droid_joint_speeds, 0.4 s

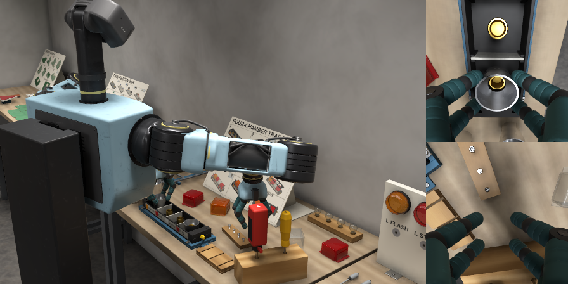R joints 79 52 -99 109 -102 76 -77, 435 -200 966, 0 0 -100, 72 -70 0, 30, tips 18 -23 131, 19 23 131, -19 23 131, -19 -24 131. L joints 93 43 -124 102 -95 59 -135, 444 201 922, 0 1 -100, -97 25 0, 31, tips 19 23 130, 19 -24 130, -19 -25 131, -19 24 131. Torso joints 821. Base. Camera -641 -935 1666, 73 60 -33, 63 -77 -1

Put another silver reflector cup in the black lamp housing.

[0.00, 0.00, 0.00, 0.00, 0.00, 0.00, 0.00, 0.73, 0.000, 0.000, 0.000, 0.000, 0.000, 0.000, 0.000, 0.000, 0.000, 0.000, 0.000, 0.000, -0.01, -0.01, 0.00, -0.02, 0.00, -0.01, 0.00, 0.66, 0.002, 0.026, 0.003, 0.000, -0.036, 0.008, 0.000, -0.041, 0.008, 0.000, 0.039, 0.008, 0.000, 0.000, 0.000, 0.000]
